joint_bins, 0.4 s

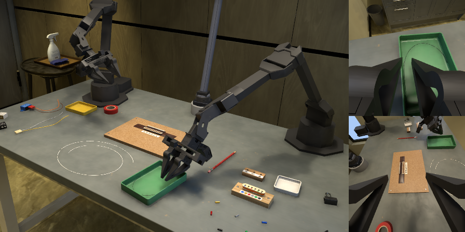R joints 13 -20 128 55 65 91, 304 -257 207, 5 77 -63, 99 -13 -8, 66. L joints 39 38 78 153 -23 34, 578 98 51, 64 -28 -72, -43 -90 -3, 16. Camera 1311 433 607, -84 -36 -41, -41 91 3

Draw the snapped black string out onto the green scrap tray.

128 128 128 128 128 128 255 127 125 130 131 127 125 62
